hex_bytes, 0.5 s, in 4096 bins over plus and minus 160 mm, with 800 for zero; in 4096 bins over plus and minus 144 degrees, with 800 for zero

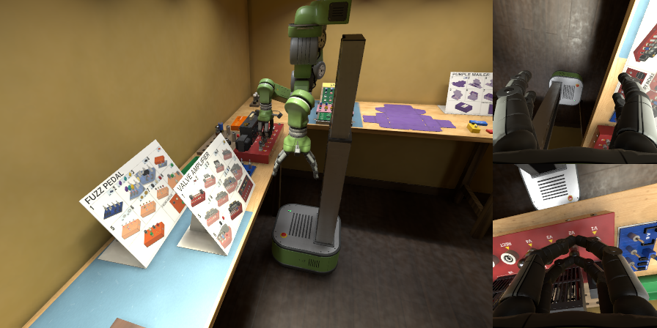R 80 588 1275, 0 100 0, -46 -1 -89, 0, tips 18 -4 147, 18 7 146, -18 4 146, -18 -7 146. L 157 519 797, 0 100 0, -98 0 18, 126, tips 18 74 147, 18 -74 147, -18 -74 147, -18 74 147. Base. Camera 722, -2 51 86, 100 4 0

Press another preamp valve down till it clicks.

8097ED8C6800800800FFF8007E780080083380F80082F80E8007DD80C7F47E77F6800800800000800800800800800800800800800800800800800800800
